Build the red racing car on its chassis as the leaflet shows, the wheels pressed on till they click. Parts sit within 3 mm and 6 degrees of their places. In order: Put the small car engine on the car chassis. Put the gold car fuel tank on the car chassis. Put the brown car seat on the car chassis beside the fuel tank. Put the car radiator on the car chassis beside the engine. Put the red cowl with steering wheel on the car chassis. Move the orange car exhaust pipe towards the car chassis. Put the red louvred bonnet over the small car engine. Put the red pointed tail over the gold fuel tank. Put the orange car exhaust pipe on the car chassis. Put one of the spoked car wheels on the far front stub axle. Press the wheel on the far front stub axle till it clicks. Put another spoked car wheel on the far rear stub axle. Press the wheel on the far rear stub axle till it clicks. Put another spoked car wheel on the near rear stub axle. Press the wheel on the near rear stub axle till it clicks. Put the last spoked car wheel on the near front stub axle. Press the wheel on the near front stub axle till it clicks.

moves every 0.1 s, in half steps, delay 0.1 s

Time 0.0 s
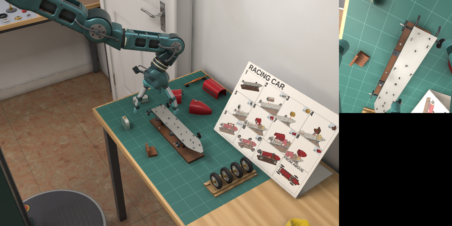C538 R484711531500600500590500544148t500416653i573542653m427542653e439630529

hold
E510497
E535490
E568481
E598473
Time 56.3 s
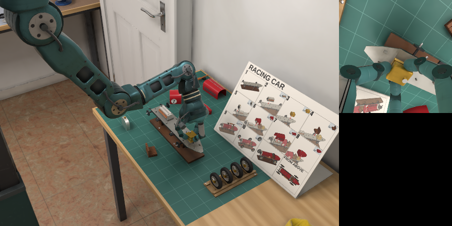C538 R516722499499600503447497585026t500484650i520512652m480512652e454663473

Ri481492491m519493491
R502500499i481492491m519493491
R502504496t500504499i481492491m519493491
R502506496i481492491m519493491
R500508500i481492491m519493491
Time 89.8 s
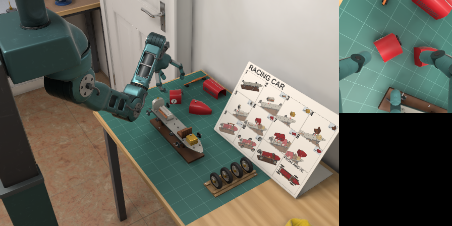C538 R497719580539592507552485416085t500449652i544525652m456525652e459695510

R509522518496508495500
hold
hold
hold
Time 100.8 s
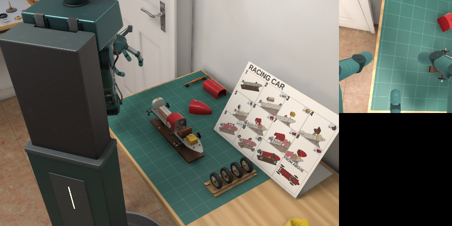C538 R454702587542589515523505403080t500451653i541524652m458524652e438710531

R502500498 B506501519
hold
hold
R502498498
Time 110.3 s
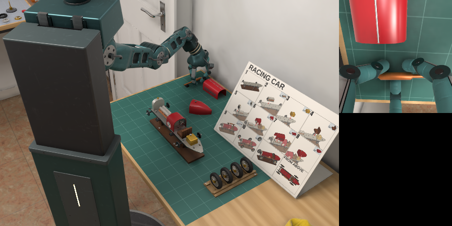C538 R528743618500600500400500492024t500480653i518510653m481511652e478676560

Rt500506500i495497500m504498500
Rt500506500i495497500m504498500
Rt500506500i495497500m501500500
Rt500506499i495497499
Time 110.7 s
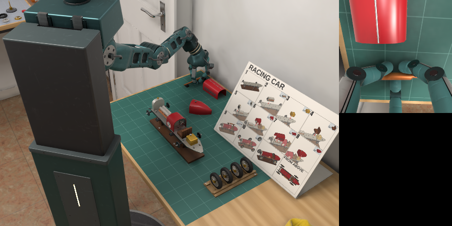C538 R528743618500600500400500492014t500487653i512507653m484509653e478676560

Rt500507499i494497499m500500499
Ri494497499
Rt500503499i497498499m502499499
Rt500505497i494496496m509495496
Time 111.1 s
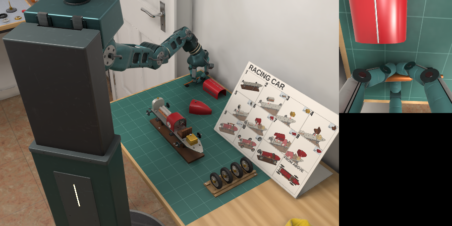C538 R528743618500600500400500492008t500493653i508505653m483510653e478676560

Rt500510494i488493492m515491493
Rt500513492i484491488m519489489
R500496500m516491491
R500492500t500512493
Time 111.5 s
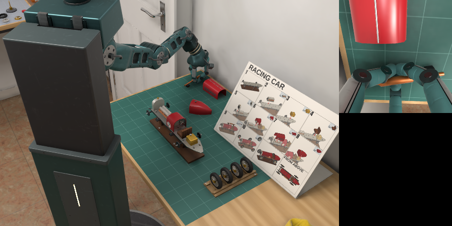C538 R528743618500600500400500492000t500494652i506504652m492505649e478676560

R500490500i485491490
R500490500
R500490500
hold
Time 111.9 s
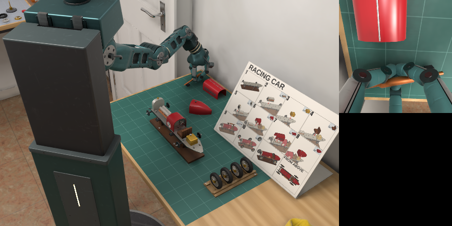C538 R528741618500600500400500492000t500494652i506504652m492504649e478676559

hold
hold
hold
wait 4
R495498497
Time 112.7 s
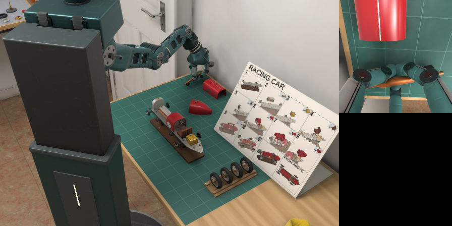C538 R528740618500600500400500492000t500494652i506504652m492504649e478676559

R491498495500498500500
R485500491500496500500
R479498485500496500500
R471498478500494500500
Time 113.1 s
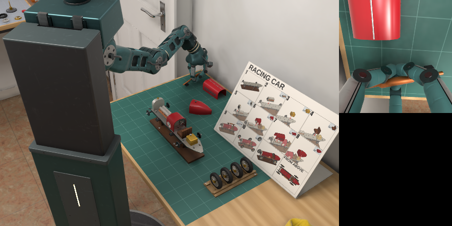C538 R525740617500600500401500490000t500494652i506504652m493504649e477680558

R464498474500492500500
R458498468499492502500
R453498465499490502500
R452498464500490500500
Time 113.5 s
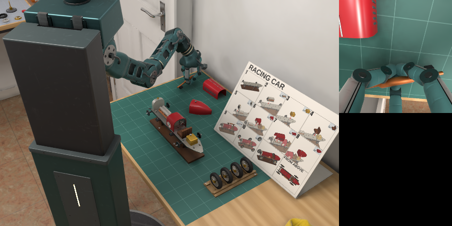C538 R519740612500600500401500485000t500494652i506504652m493504649e471691551

R452498464500490500500
R452498464499490502500
R450500463499490502500
R449500465500490500500
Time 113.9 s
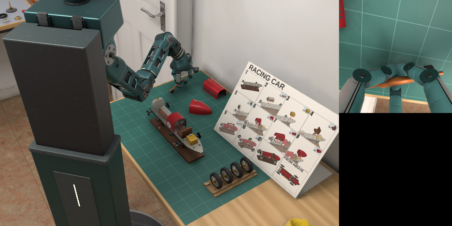C538 R507739603500600500403500477000t500494652i506504652m493504649e464701543

R452498464500490500500
R452498464499490502500
R452500464499490502500
R453500465500490500500
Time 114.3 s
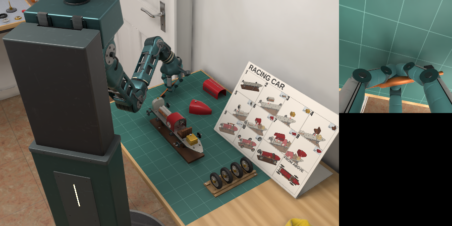C538 R496739595500600500405500470000t500494652i506504652m493504649e458707535

R453500465500490500500
R456500469499490502500
R459500471499492502500
R468500476500494500500
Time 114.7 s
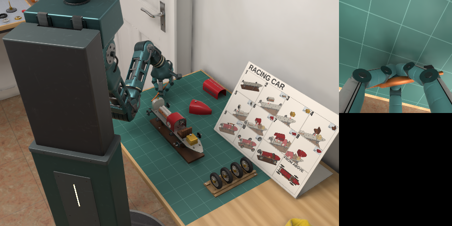C538 R487739588500600501407500463000t500494652i506504652m493504649e453712527

R474500482500494500500
R482500487
R489500491499498502500
hold
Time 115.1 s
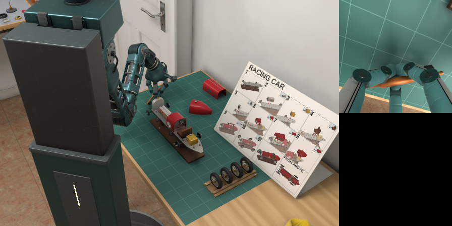C538 R482739585500600501408500460000t500494652i506504652m493504649e450714522

hold
hold
R500504500
R500510500
R500512500
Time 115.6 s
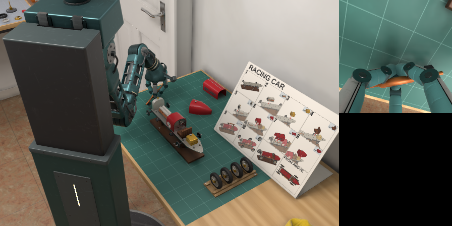C538 R481740584499600500409500459000t500494652i506504652m493504649e450714522

R500510500
R500508500
R500506500t500509495i488493493m507496496
Rt500503499i496498498m503499499
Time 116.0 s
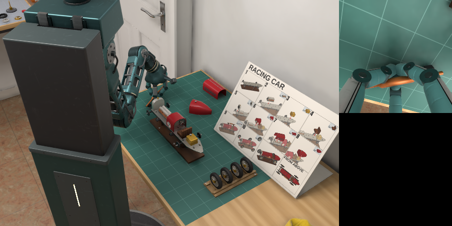C538 R481742584499600500409500459000t500494652i506504652m493504649e450715521

Rt500499500i501500500m499500500
Rt500499500m499501500
Rt500498499i501501499m498501499
Rt500496499i503502499m497502500
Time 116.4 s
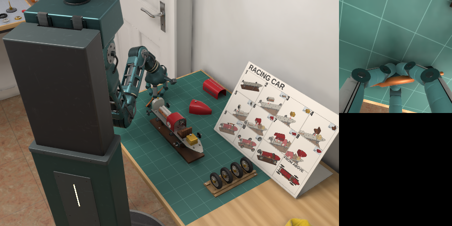C538 R481743584499600500409500459002t500492652i508505652m491505650e449715521

Rm497502500
Rt500497500i503502500m497502500
Rt500495500i504502500m496502500
Rt500495501i504502501m493504502
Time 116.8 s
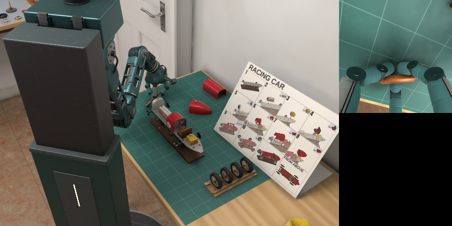C538 R481743584499600500409500459010t500488652i511506651m487508650e449715521

Rt500494501i504502501m491505503
Rt500494501i505503501m489506503
Rm495503501
Rm501500500
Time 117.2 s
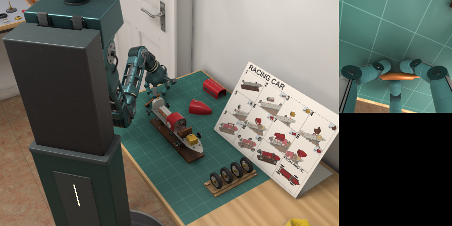C538 R481742584499600500409500459026t500481653i516509652m477513653e449715521

Rt500496500i504502500m501499500
Rt500493500i506504500m498501500
Rm498501500
hold
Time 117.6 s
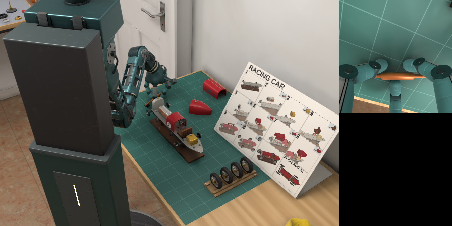C538 R481742584499600500409500459034t500475653i521512652m477514653e449715521

hold
hold
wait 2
R500484500
R500466500
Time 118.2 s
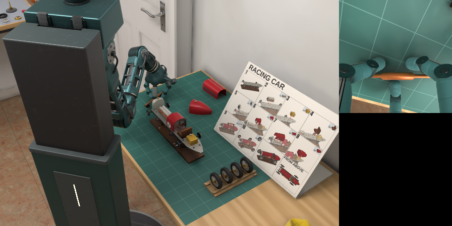C538 R481742584499600500409499459038t500473653i524514653m476514653e449715521

R503446502502504501500
R510434503506510506500t500498500i502501500m498501500
R524436510516524516500t500492500i507504500m494504500
R538446514526538527500t500487500i512507500m489506500
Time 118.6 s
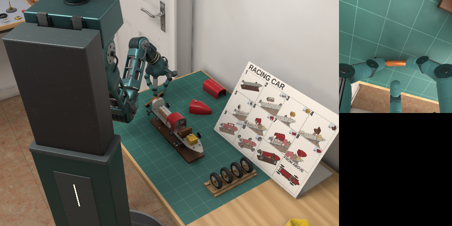C538 R483730585497600504407498464040t500472653i524514653m475514653e451713526

R553458517535552535500t500483500i515509500m486508500
R559468519542560539500t500482500i516509500m484509500
R560476520545566538500t500482500i516509500m483510500
R559480519542568539500t500486500i513508500m486508500
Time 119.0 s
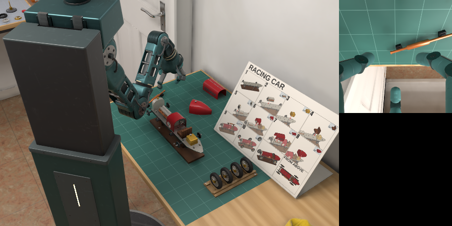C538 R493722590479591536402478500078t500452653i540523653m460523653e461710528

R557482518541570541500
R554482518538572541500
R551484516537572543500
R548484513536572545500
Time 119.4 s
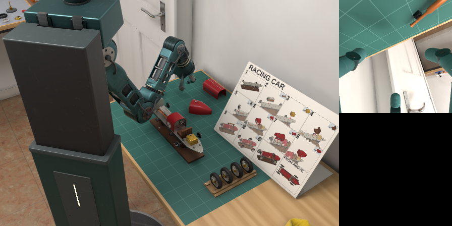C538 R505717595483569570424446535101t500441653i551529653m449530653e467710523

R545486510533572546500
R543486509533572546500
R542490508532572547500
R540492507529572550500
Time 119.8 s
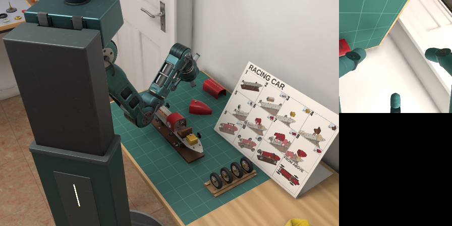C538 R515714598506546588470416546102t500441653i551529653m449530653e468711519

R536496505527570553500
R535500504524568554500
R534502502520568556500
R532504501516566559500
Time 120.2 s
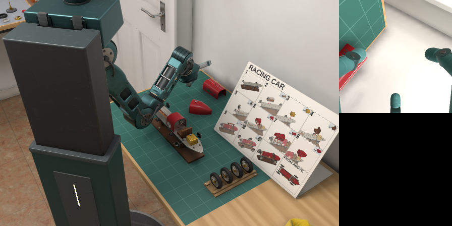C538 R524713599536538585525408530102t500441653i551529653m449530653e468712518

R532510501512566563500
R532516501506566564500
R532520498499564564500
R531524495493562566500
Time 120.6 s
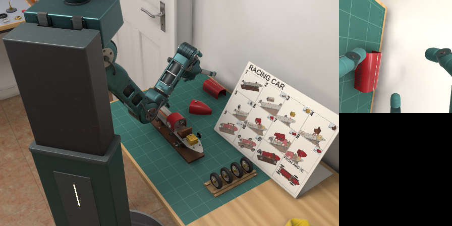C538 R531716598553553566571430500102t500441653i551530653m449530653e472709522

R531526495486560566500
R531526495477556566500
R531524495469548563500
R528522496468540558500
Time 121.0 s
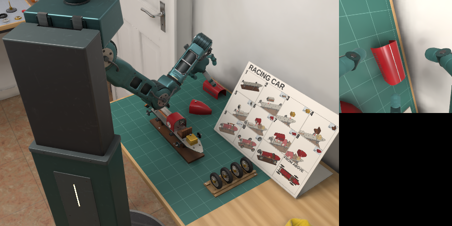C538 R537722597542584536590468471102t500441653i551530653m449530653e483700530

R521518496471528545500
R514512497478518533500
R507506497487510518500
hold
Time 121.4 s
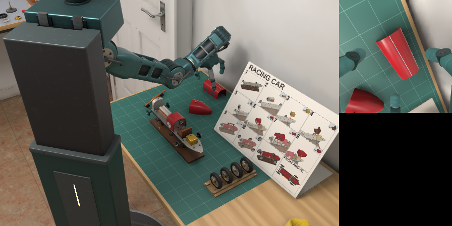C538 R541726595518598512590489457102t500441653i551530653m449530653e496683539

hold
hold
hold
R501512503
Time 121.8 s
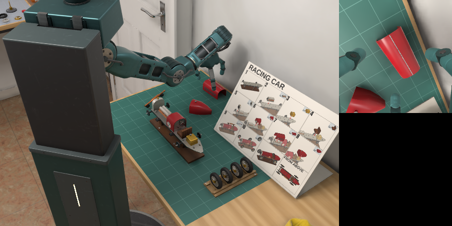C538 R541726595517598511590489457102t500441653i551530653m449530653e497681540

R502524504502500501500
R504536505
R506544506
R508548507
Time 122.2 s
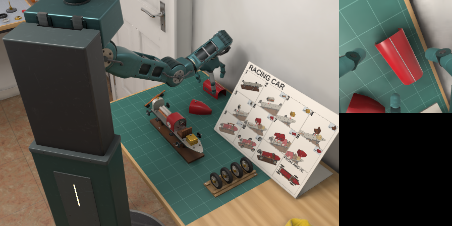C538 R542732596517598512590490457102t500441653i551530653m449530653e497681540

R508544507
R506532506
R503520502
R502510501
